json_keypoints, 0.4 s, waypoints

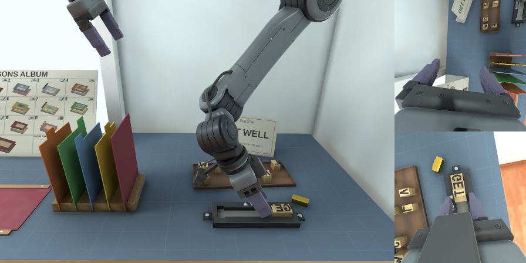R 13 -298 43, -14 -51 -85, -96 28 0, 42. L 372 2 372, 13 -45 -89, -88 36 -31, 94. Base. Camera -403 -20 442, 87 -25 -41, -28 -96 0
{"right": {"points": [29.9, -236.6, 144.4, 42.2, -306.5, 42.9, -17.1, -289.3, 42.6]}, "left": {"points": [356.5, 55.6, 478.6, 322.4, 22.9, 354.5, 422.4, -18.5, 390.3]}, "base": [0.0, 0.0, 0.000]}

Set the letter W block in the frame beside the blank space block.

{"right": {"points": [84.6, -248.8, 185.9, 104.9, -290.2, 70.9, 45.5, -273.5, 70.9]}, "left": {"points": [356.4, 55.2, 478.6, 322.4, 22.4, 354.5, 422.4, -19.0, 390.3]}, "base": [-0.1, 0.0, 0.000]}
